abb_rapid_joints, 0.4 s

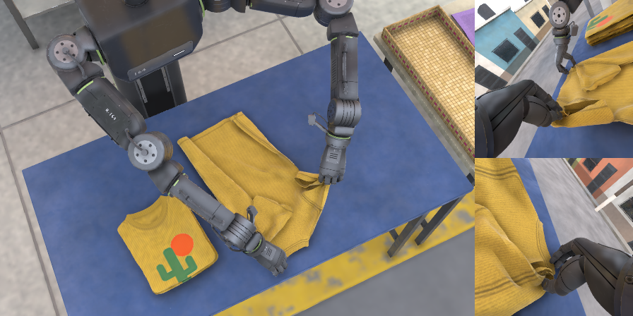R joints 68 -8 -69 17 70 -44 -17, 676 12 794, -7 -4 -100, 80 59 -8, 30, tips 13 18 104, 17 61 105, 3 61 105, -11 61 102, -23 63 92. L joints 81 58 -98 90 101 -32 -22, 582 237 891, 9 -8 -99, -70 70 -12, 0, tips 13 -35 104, 19 -43 106, 3 -38 106, -10 -38 102, -23 -40 91. Torso joints 708. Base. Camera 1015 -224 2268, -40 19 -90, 50 86 -4
T_ROB_R: MoveAbsJ [67.7,-7.6,-68.8,17.4,70.5,-44.2,-17.0], vmax, fine, tool0;
T_ROB_R: g_MoveTo 30.3;
T_ROB_R: Set_thumb [12.6,18.2,103.8];
T_ROB_R: Set_index [17.4,61.5,105.1];
T_ROB_R: Set_middle [3.2,60.8,105.1];
T_ROB_R: Set_ring [-10.8,60.9,102.3];
T_ROB_R: Set_little [-22.9,62.8,91.9];
T_ROB_L: MoveAbsJ [81.3,57.9,-98.0,89.8,100.9,-32.1,-22.3], vmax, fine, tool0;
T_ROB_L: g_MoveTo 0.0;
T_ROB_L: Set_thumb [13.4,-34.8,104.2];
T_ROB_L: Set_index [18.5,-43.4,105.9];
T_ROB_L: Set_middle [3.0,-38.0,105.6];
T_ROB_L: Set_ring [-10.4,-38.4,101.9];
T_ROB_L: Set_little [-23.3,-39.7,91.5];
Set_torso [708.1];
Set_base [0.0,0.0,0.0];

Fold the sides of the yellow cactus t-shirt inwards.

T_ROB_R: MoveAbsJ [67.4,-6.9,-69.2,18.8,70.0,-44.4,-15.9], vmax, fine, tool0;
T_ROB_R: g_MoveTo 14.2;
T_ROB_R: Set_thumb [13.6,29.7,102.5];
T_ROB_R: Set_index [17.5,56.0,104.2];
T_ROB_R: Set_middle [3.3,57.9,104.3];
T_ROB_R: Set_ring [-10.8,56.3,102.3];
T_ROB_R: Set_little [-23.0,58.0,91.9];
T_ROB_L: MoveAbsJ [81.4,57.9,-98.1,89.9,100.7,-32.1,-22.0], vmax, fine, tool0;
T_ROB_L: Set_thumb [20.1,-74.6,75.3];
T_ROB_L: Set_index [14.7,-16.4,90.6];
T_ROB_L: Set_middle [5.5,-25.5,96.8];
T_ROB_L: Set_ring [-10.4,-38.3,101.9];
